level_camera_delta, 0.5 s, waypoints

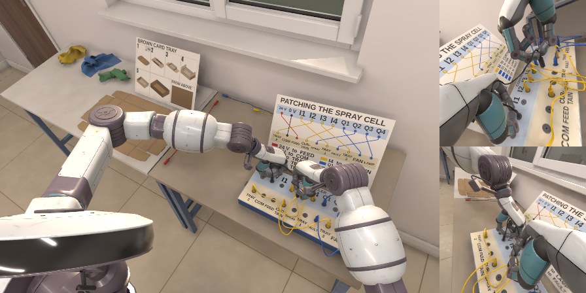R 143 934 515, -24 97 -7, -20 2 98, 0, tips 24 45 134, 28 66 136, 9 55 79. L 68 1007 628, -4 100 -9, -98 -6 -21, 0, tips 24 -44 134, 28 -64 135, 9 -56 78. Base. Camera 1084, -11 78 62, 99 14 0

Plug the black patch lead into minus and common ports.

R500501501500500500501t500506497i501494496m500500500 L500514500503500501500t501493498i501505498m500500500 B500500500
